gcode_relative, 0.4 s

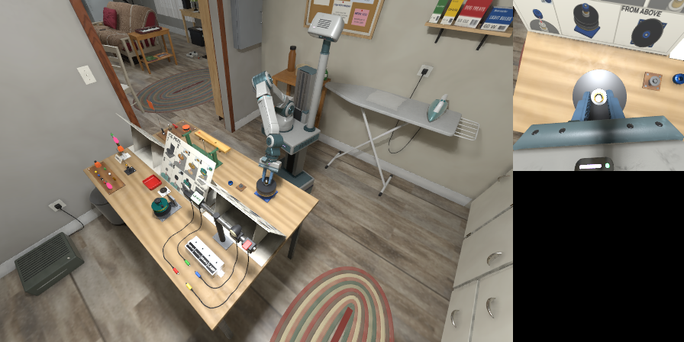R 545 386 933, 36 18 -91, 44 -90 0, 27. Base. Camera 1063 966 1811, -42 -55 -72, -79 62 -1

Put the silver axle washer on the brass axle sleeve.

G91 G1 X9.0 Y-42.2 Z40.1 A2.3 B-4.7 C-2.3 S44.4
